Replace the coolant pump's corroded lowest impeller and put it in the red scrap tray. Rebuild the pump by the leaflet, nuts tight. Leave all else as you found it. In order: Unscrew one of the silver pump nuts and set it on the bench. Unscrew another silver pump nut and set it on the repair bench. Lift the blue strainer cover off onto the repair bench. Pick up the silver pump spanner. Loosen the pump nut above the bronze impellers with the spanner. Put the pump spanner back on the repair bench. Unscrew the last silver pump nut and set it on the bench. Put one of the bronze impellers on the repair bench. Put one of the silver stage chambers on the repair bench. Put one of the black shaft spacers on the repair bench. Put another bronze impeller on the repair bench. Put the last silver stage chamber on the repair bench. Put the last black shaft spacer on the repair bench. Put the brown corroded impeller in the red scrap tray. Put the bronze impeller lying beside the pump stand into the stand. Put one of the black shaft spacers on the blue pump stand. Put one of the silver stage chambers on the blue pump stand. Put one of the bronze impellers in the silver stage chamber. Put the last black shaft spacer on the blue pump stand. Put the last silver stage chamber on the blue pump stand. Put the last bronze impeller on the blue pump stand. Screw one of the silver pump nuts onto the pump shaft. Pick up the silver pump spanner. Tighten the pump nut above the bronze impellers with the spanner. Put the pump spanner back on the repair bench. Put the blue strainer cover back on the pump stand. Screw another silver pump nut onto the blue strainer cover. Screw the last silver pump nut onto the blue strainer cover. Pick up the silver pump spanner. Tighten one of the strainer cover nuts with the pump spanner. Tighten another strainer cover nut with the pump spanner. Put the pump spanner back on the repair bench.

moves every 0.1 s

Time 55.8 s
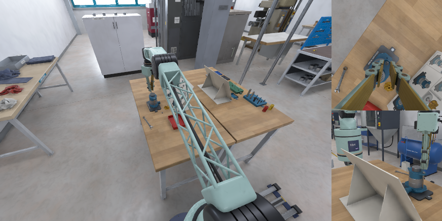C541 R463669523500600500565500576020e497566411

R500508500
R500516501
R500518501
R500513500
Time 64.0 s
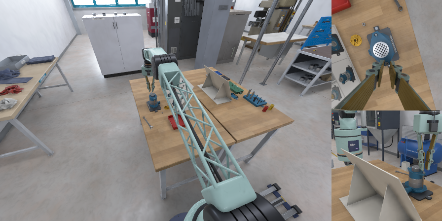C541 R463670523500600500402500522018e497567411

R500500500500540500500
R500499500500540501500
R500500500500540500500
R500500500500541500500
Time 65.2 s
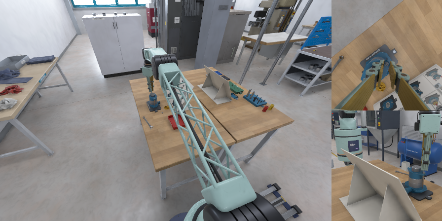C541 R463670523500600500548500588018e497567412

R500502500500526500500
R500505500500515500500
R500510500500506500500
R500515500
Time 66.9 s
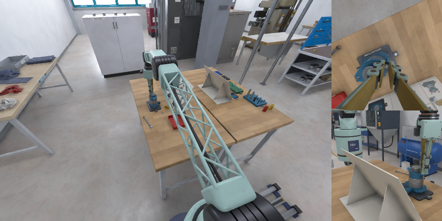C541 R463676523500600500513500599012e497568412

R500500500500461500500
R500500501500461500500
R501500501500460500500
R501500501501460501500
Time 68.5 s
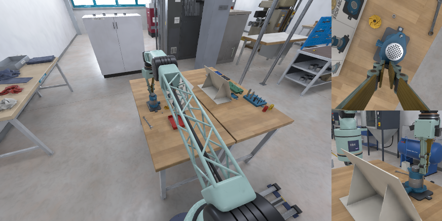C541 R463676523500600500424500435012e497569412

R499500502501461500500
R499500501501461501500
R499500501500462501500
R499500501500462500500
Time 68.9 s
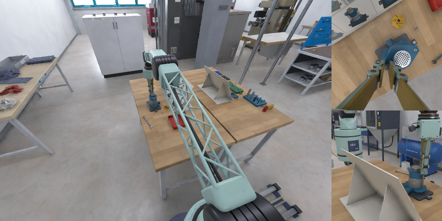C541 R463676523500600500475500403012e497568412

R498500501500461500500
R498500501501461500500
R499501500501461501500
R499501500501461501500
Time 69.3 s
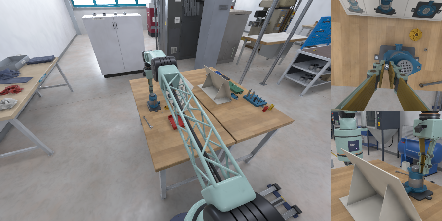C541 R463675523501600500533500406013e497569412

R500501500500460501500
R500501500500460501500
R500501501500461501500
R500501501500460500500
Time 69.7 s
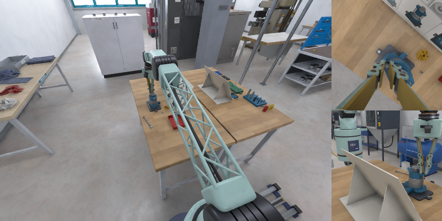C541 R463675523500600500581500442012e497568412

R500501501500464500500
R500501501501473500500
R500501501500484500500
R499501501500493500500
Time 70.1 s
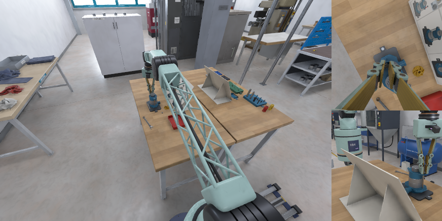C541 R463675523500600500598500481012e497569412

R500501501500498500510
R500501501501500500505
hold
hold
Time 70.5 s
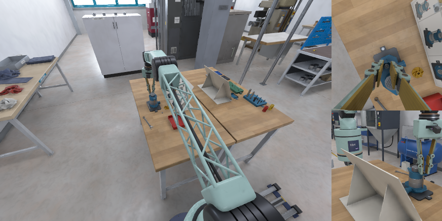C541 R463676523500600500598500482018e497569412

hold
hold
hold
hold
R500491500
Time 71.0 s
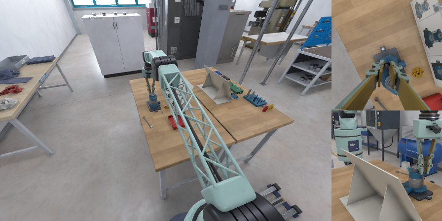C541 R463676523500600500598500482018e497569412

R500483499500501500500
R500484499500505500500
R500493500500510500500
R500499501500521500500
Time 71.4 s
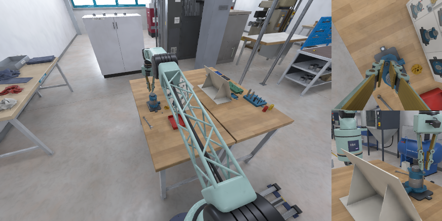C541 R463670523500600500597500474018e497565411

R500499500500531500500
R500499500500537500500
R500501500500539500500
R500500500500540500500
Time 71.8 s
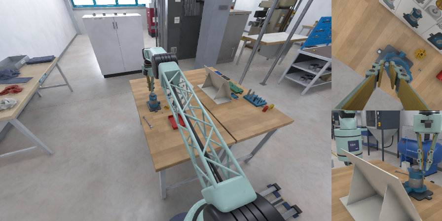C541 R463670523500600500570500429018e497565411

R500500500500540500500
R500500500500540500500
R500500500500540500500
R499500500500540500500
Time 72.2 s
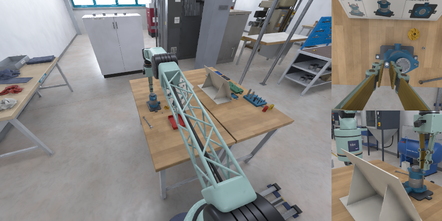C541 R463670523500600500515500401018e497566411

R500501500500540500500
R500500500500540500500
R500499500500540500500
R500500500500541500500
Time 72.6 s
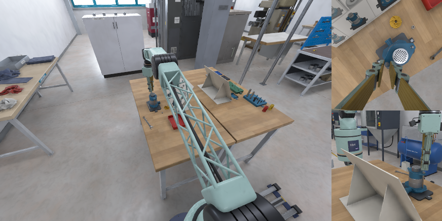C541 R463670523500600500455500411018e497566411

R500500500500540500500
R500500500500540501500
R500500500500540501500
R500500500500540500500
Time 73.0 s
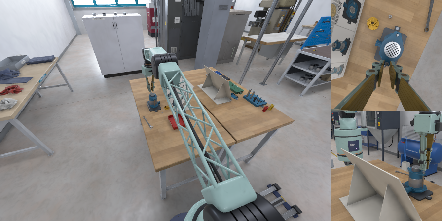C541 R463670523500600500411500454018e497566411

R500500500500540500500
R500500500500540500500
R500499500500540500500
R500501500500540500500
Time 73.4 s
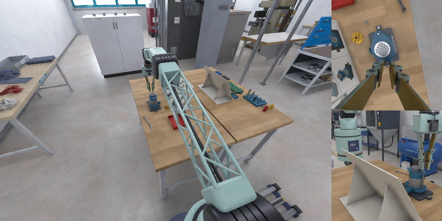C541 R463670523500600500401500515018e497566411

R500501500500540500500
R500499500500540500500
R500500500500540500500
R500500500500540500500
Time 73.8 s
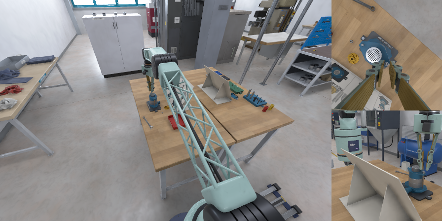C541 R463670523500600500428500570018e497566411

R500500500500540500500
R500500500500540500500
R500500500500540500500
R500500500500540500500
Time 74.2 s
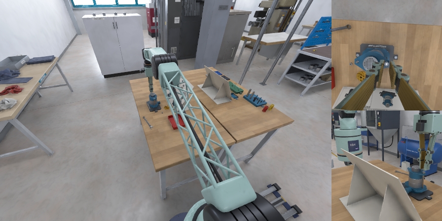C541 R463670523500600500482500598018e497566411

R500500500500540500500
R500500499500540500500
R500500500500538500500
R500500500500535500500
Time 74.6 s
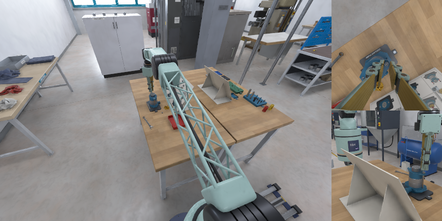C541 R463670523500600500542500591018e497567411

R500502500500526500500
R500505500500515500500
R500510500500506500500
R500515500
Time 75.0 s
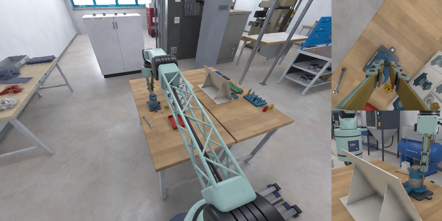C541 R463672523500600500565500576018e497568412

R500513500
R500507500500500500491
R500501500
hold
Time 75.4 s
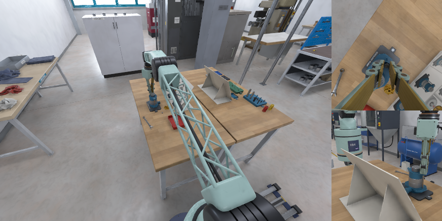C541 R463676523500600500565500576016e497570412

hold
hold
hold
R500501500501491500496
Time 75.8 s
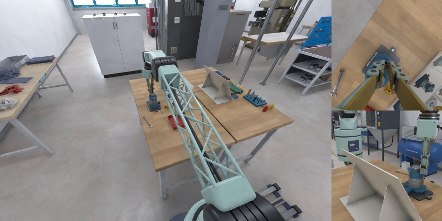C541 R463676523500600500563500577012e497570412

R500501500500481500500
R500500500500471500500
R500500500500464500500
R500500500500461500500
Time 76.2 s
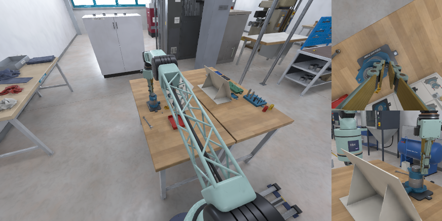C541 R463676523500600501521499598012e497568412

R500500501500461500500
R500500501500461500500
R500500500500461500500
R500501500500460500500
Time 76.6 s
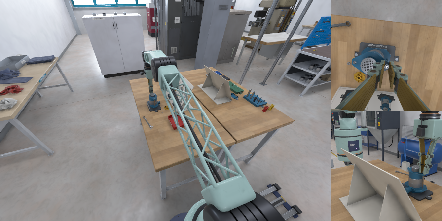C541 R463676523501600499470501595012e496570412

R500501501501460501500
R501501501501460501500
R501501501500461501500
R500501501500461500500
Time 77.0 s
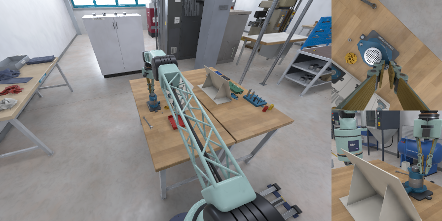C541 R463676523500600500420500560012e497568412

R500501501500461500500
R500501501500461500500
R500501501500461500500
R500501501501461500500
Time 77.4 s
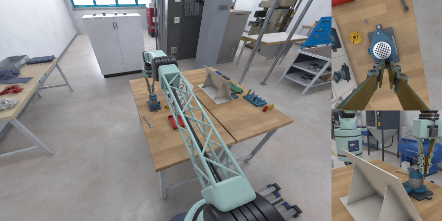C541 R463675523500600500400500496012e497569412

R500501501501461500500
R500501501500462500500
R499501501500462500500
R499501501500461500500
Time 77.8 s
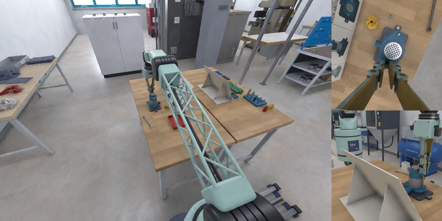C541 R463676523500600500419500441012e497569412

R499501501500461500500
R499501501500461500500
R499501501501461501500
R499501501501462501500
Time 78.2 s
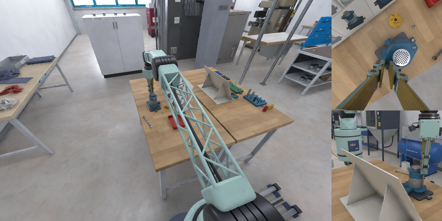C541 R463676523500600500467500405012e497569412

R499501501500461500500
R499501501500461500500
R499501501500461500500
R499501500501461500500
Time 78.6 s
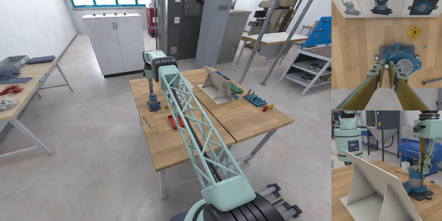C541 R463675523501600499526499403012e497570412

R499501500501461501500
R499501500500461501500
R499501500500461501500
R499501500500460501500
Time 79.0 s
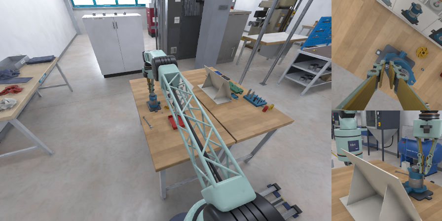C541 R463675523500600500576500436012e497569412

R500501500500460500500
R500501500500464500500
R499501500500473500500
R499501500500483500500
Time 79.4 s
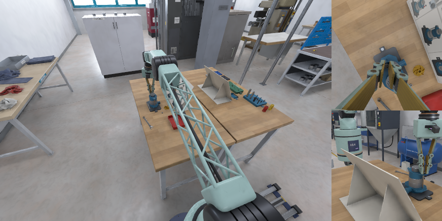C541 R463675523500600500598500479012e497568412

hold
R500501500500499500510
R500501500500500500505
hold
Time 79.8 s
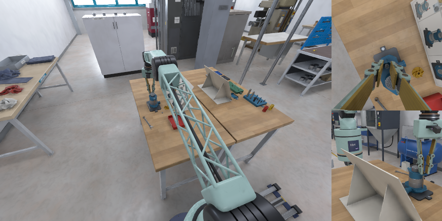C541 R463676523500600500598500482018e497569412

hold
hold
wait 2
R500490500
R500483500500501500500
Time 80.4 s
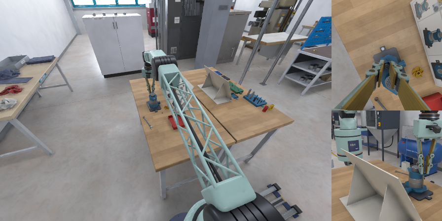C541 R463675523500600500598500482018e497568411

R500484500500504500500
R500493500500510500500
R500499500500521500500
R500499500500531500500
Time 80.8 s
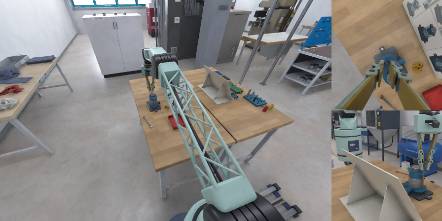C541 R463670523500600500594500465018e497565411

R500500501500537500500
R500501500500539500500
R500500499500540500500
R500499500500540501500
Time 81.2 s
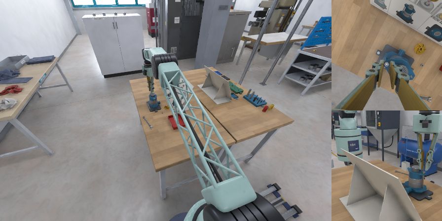C541 R463670523500600500558500419018e497566411

R500500500500540500500
R500500500500540500500
R499501500500540500500
R500500500500540500500
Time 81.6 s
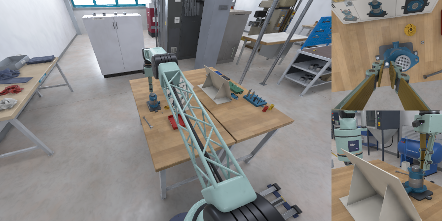C541 R463670523500600500500500400018e497566411

R500500500500540500500
R500500500500540500500
R500500500500540500500
R500499500500540500500
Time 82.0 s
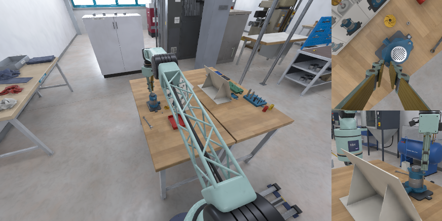C541 R463670523500600500442500419018e497566411

R500500500500540500500
R500500500500540500500
R500500500500540500500
R500500500500540500500
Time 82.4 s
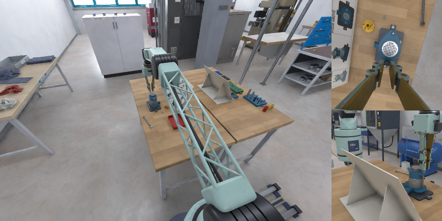C541 R463670523500600500405500468018e497566411

R500500500500540500500
R500500500500539500500
R500500500500540500500
R500500500500540500500
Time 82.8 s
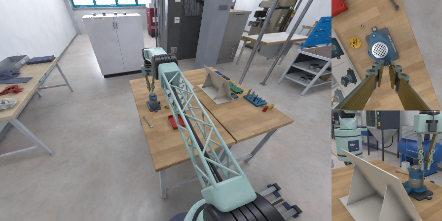C541 R463670523500600500404500529018e497566411

R500500500500540500500
R500501500500540500500
R500500500500540500500
R500500500500540500500
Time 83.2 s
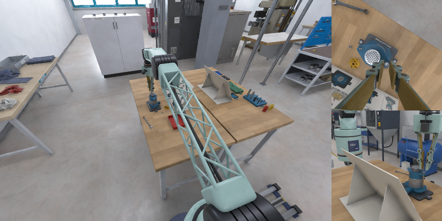C541 R463670523500600500439500579018e497567412

R500500500500540500500
R500500500500540500500
R500500500500540500500
R500500500501540500500
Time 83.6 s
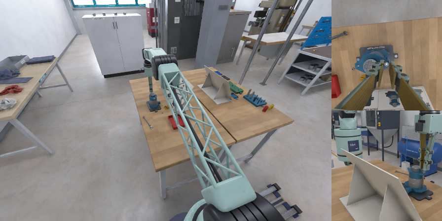C541 R463670523500600499497501600018e497567412

R500500500501540500500
R500500500500538500500
R500500500500535500500
R500501500500526500500
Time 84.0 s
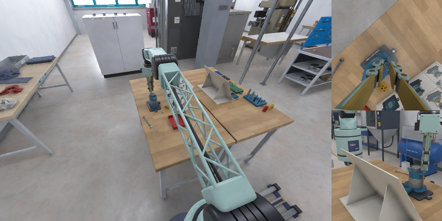C541 R463670523500600500553500585018e497567411

R500503500500515500500
R500510500500507500500
R500515499
R500513500
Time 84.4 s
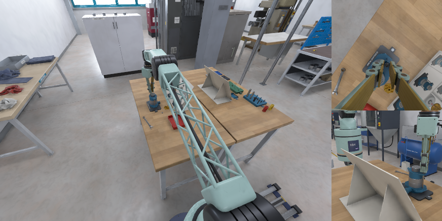C541 R463674523500600500565500576018e497568412

R500507501500500500491
hold
R500499500
hold
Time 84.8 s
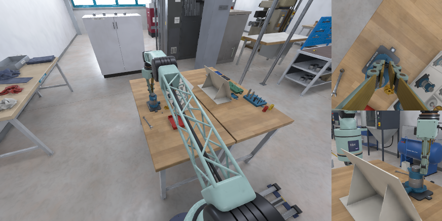C541 R463676523500600500565500576012e497570412

hold
R500500500501500500496
hold
hold
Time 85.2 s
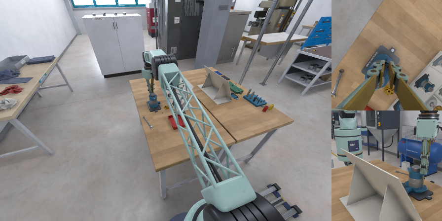C541 R463676523500600501565499576012e497568412

hold
hold
R500499500500491500500
R500499500500480500500
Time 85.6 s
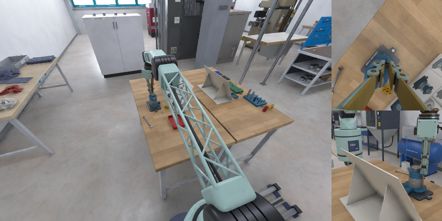C541 R463676523500600500557500582012e497568412

R500499500500471500500
R500499500500464500500
R500499500500461500500
R500499501500461500500
